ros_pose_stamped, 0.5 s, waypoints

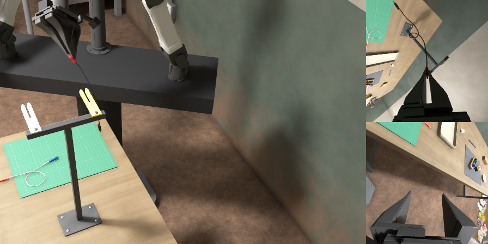R 303 -304 82, 68 1 -73, 56 -65 51, 75. L 413 62 345, 85 26 -47, 6 82 57, 7. Camera 1351 402 1030, -74 -4 -68, -12 99 7
right_pose: {position: {x: 0.3033, y: -0.3038, z: 0.0818}, orientation: {x: 0.845, y: 0.389, z: 0.337, w: 0.147}}
right_gripper: {position: 0.0750}
left_pose: {position: {x: 0.4128, y: 0.0621, z: 0.3453}, orientation: {x: 0.168, y: 0.840, z: 0.246, w: 0.454}}
left_gripper: {position: 0.0068}

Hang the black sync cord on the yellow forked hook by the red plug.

right_pose: {position: {x: 0.3033, y: -0.3037, z: 0.0818}, orientation: {x: 0.845, y: 0.389, z: 0.337, w: 0.147}}
left_pose: {position: {x: 0.4518, y: 0.0818, z: 0.3672}, orientation: {x: -0.075, y: 0.823, z: 0.157, w: 0.541}}
left_gripper: {position: 0.0000}
